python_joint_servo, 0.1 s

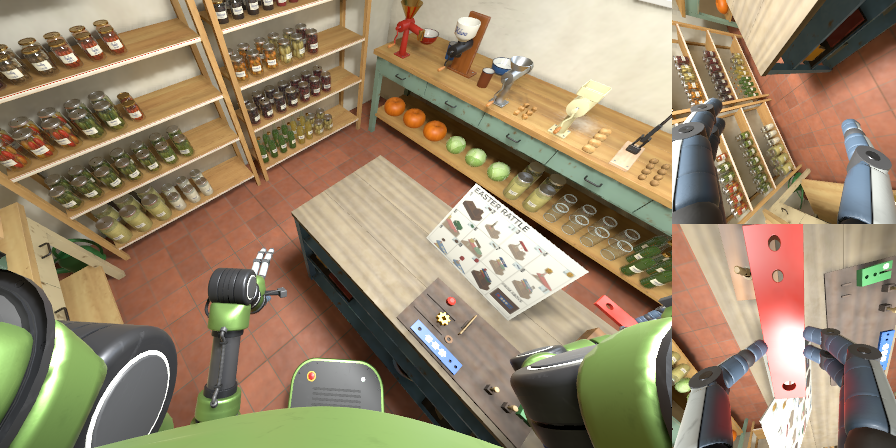R joints 72 25 86 11 -74 164, 281 -775 276, -1 3 -100, -58 82 3, 38, tips 0 -27 145, 12 28 146, -12 28 146. L joints 0 -29 140 0 -107 0, 369 219 272, 70 0 -72, -72 0 -70, 126, tips 0 75 145, 12 -74 147, -12 -74 147. Torso joints 815. Base. Camera 100 1 988, 54 3 -84, 6 -100 0
right.servo_j([1.254, 0.439, 1.504, 0.191, -1.299, 2.855])
right.gripper.move(0.038)
right.move_thumb(0.000, -0.027, 0.145)
right.move_index(0.012, 0.028, 0.146)
right.move_middle(-0.012, 0.028, 0.146)
left.servo_j([0.000, -0.505, 2.450, -0.001, -1.874, 0.000])
left.gripper.move(0.126)
left.move_thumb(0.000, 0.075, 0.145)
left.move_index(0.012, -0.074, 0.147)
left.move_middle(-0.012, -0.074, 0.147)
torso.move(0.815)
base.move(0.000, 0.000, 0.000)

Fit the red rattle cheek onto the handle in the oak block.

right.servo_j([1.252, 0.437, 1.508, 0.189, -1.301, 2.857])
right.gripper.move(0.024)
right.move_thumb(0.000, -0.009, 0.139)
right.move_index(0.012, 0.012, 0.142)
right.move_middle(-0.012, 0.013, 0.142)
left.servo_j([0.006, -0.503, 2.448, 0.000, -1.874, -0.005])
base.move(-0.040, -0.039, 0.000)
